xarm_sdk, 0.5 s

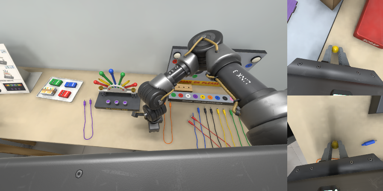R 315 -56 20, 0 -1 -100, 100 5 0, 21. L 347 907 22, -3 50 -86, 100 6 0, 21. Base. Camera 119 -3 640, 54 -2 -84, -4 -100 0
right.set_servo_cartesian([314.8, -55.6, 20.1, 179.8, 0.4, 92.7])
right.set_gripper_position(162)
left.set_servo_cartesian([347.2, 906.8, 22.5, -180.0, -30.2, 93.4])
left.set_gripper_position(161)
base.move(0.0, 0.0, 0.0)

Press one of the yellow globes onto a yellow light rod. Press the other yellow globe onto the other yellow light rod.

right.set_servo_cartesian([316.5, -54.5, 80.6, 179.8, -0.2, 93.2])
right.set_gripper_position(0)
left.set_servo_cartesian([349.6, 903.9, 85.2, -178.3, -23.2, 83.1])
left.set_gripper_position(0)
